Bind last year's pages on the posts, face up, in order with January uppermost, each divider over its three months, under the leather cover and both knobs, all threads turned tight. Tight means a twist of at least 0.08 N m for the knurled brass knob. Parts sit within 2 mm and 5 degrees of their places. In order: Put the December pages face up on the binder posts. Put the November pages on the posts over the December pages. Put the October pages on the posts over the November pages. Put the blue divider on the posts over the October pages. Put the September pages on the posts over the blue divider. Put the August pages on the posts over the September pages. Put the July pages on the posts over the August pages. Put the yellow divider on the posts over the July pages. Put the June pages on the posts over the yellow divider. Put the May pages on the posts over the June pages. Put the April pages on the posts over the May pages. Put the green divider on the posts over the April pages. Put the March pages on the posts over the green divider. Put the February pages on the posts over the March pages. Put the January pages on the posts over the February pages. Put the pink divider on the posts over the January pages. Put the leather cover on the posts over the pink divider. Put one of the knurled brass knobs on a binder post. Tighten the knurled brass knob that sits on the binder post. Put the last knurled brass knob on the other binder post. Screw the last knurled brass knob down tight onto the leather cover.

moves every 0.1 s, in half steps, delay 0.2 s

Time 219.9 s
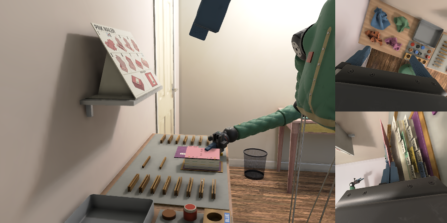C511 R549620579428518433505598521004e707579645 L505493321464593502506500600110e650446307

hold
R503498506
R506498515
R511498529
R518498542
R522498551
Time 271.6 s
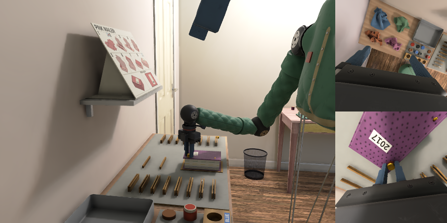C511 R526623568500600501559501419020e635602623 L505493321464593502506500600110e651446307

Re489494508
R502496501500504500500
R499496502500498500500
R500498500500478500500e473468540
R502498501500452500500e465446567
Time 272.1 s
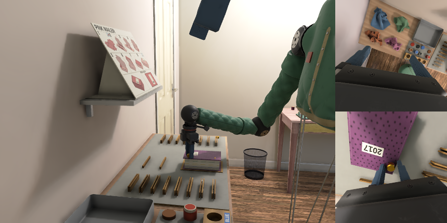C511 R527623568500600500531500405033e635601625 L505493321464593502506500600110e651446307

R502498505500424500500
R503498504498404499500
R503496504498392499500
R503496502500390500500
R502498501500390500500
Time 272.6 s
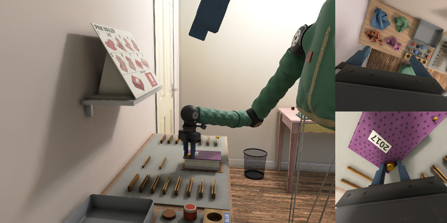C511 R526623568500600501573500431033e628589639 L505493321464593502506500600110e651446307

R502498501498392499500
R502498501498392499500e469456531
R502496501497392501500
R502496501499390502500
R501496503500394500500
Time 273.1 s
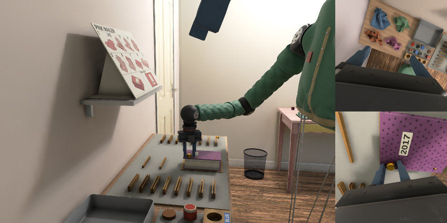C511 R526623568500600500598500522033e621575652 L505493321464593502506500600110e651446307

R503498502500394500500
R502498501498392499500
R503498502498390499500
R502496501500396500500
R502496501500412500500e480478507
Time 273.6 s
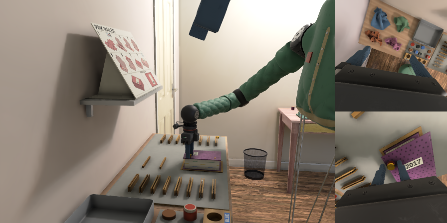C511 R526623568500600500536500593033e614563659 L505493321464593502506500600110e651446307

R502498501499436502500
R503500502498462499500
hold
hold
R502498501499502502467
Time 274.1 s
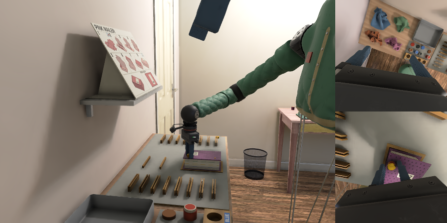C511 R526623568500600500469500595033e611556662 L505493321464593502506500600110e651446307

hold
R502496501500500500500
hold
hold
hold
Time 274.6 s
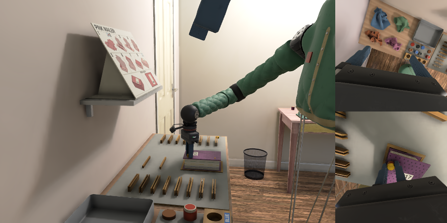C511 R526623568500600500468500595021e611556662 L505493321464593502506500600110e651446307

R502496501500504500500
R502496501500524500500
R502496501500548500500
R502496501500574500500
R502496501500596500500
R502496501500606500500
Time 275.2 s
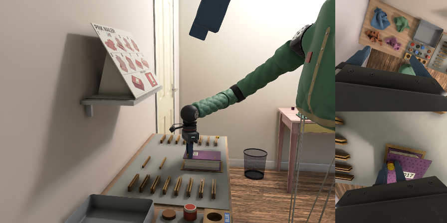C511 R526623568500600500484500599020e611558661 L505493321464593502506500600110e651446307

R503496504500610500500e518548471
R503496504500610500500
R503496502500608500500
R503496502500608500500
R503496502501608498500
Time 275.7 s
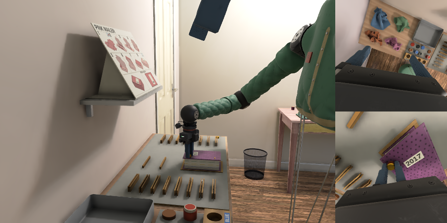C511 R526623568500600499570501572020e617568656 L505493321464593502506500600110e652446307

R503498502501610498500
R503498502501608498500e522556453
R505496503500606500500
R505496503500610500500
R505498503501608498500
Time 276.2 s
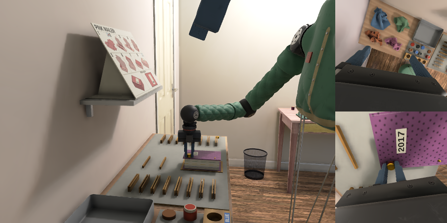C511 R526623568500600500599500484020e623580648 L505493321464593502506500600110e652446307

R505498503501604498500
R506498501500588500500e507532463
R506498501500568500513e498514483
R506498501499536497500
hold
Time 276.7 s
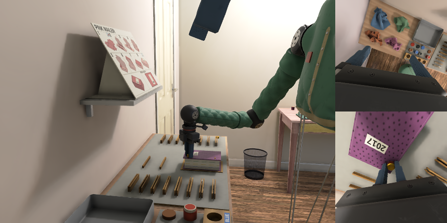C511 R526623568499600501546501411020e630592636 L505493321464593502506500600110e651446307

hold
R502498501500494500500
R500498500500476500500
R501498503499454502500
R501498503499426502500
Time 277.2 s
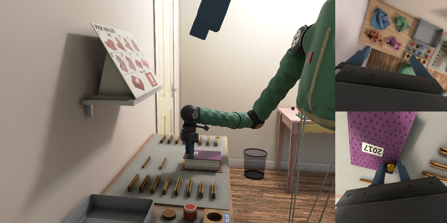C511 R527623568501600500532500405033e630593636 L505493321464593502506500600110e651446307

R503498504500402500500
R502496501500392500500
R502496501500392500500
R502498501498390499500
R503498504498390499500
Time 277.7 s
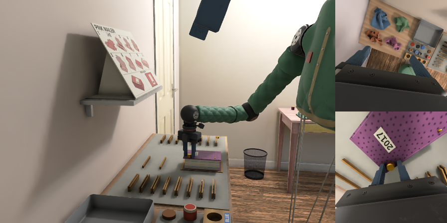C511 R526623568500600501585500447033e624582646 L505493321464593502506500600110e651446307

R503496502499394502500
R502496501499392502500
R502498501500392500500e471464516
R502498501498390499500
R502498501498392499500
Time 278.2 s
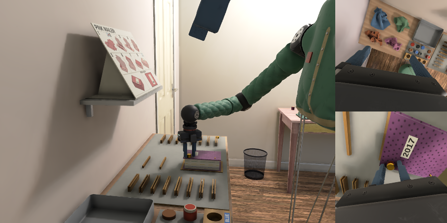C511 R526623568499600500591500540033e617568656 L505493321464593502506500600110e651446307

R501496503500392500500
R502496501500392500500
R503496502500394500500
R503498502500412500500
R502498501499434502500
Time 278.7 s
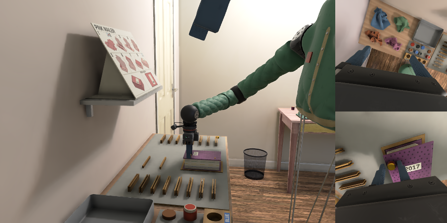C511 R526623568500600500517500599033e611558661 L505493321464593502506500600110e651446307

R502498501497464501500
hold
hold
R501498503500500500467
hold
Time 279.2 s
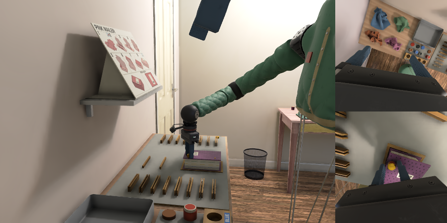C511 R526623568500600500468500595033e609553663 L505493321464593502506500600110e651446307

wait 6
R502498501
hold
hold
R502498501500524500500
R502498501500550500500
R502498501500576500500
